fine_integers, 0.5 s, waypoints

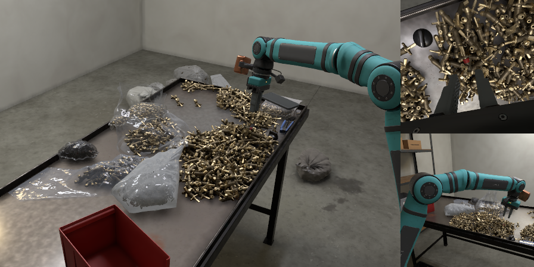R 750 -420 133, 2 21 -98, 9 97 21, 25. Camera 311 989 792, 37 -80 -47, -89 -45 5
74964,-41990,13350,1386,31100,3276,2542

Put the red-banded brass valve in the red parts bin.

75141,-40565,5894,-315,31219,3288,2542
